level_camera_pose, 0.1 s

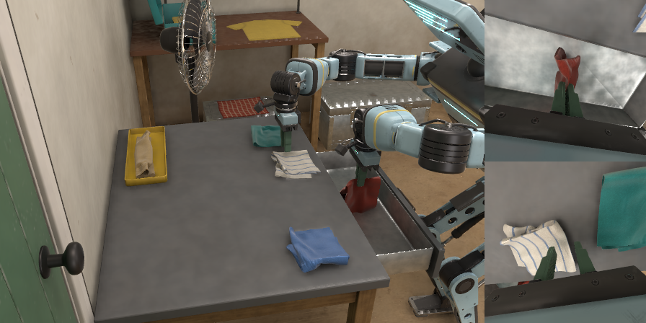R 126 752 1301, 3 100 -9, -17 10 98, 34. L 338 797 1157, -2 100 3, -17 -3 99, 3. Base. Camera 1554, -1 53 85, 100 2 0
R532688575503600491483510598034 L585699539498600503483497599003 B500500500

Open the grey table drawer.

R532689575 L585702536497600510483490598004
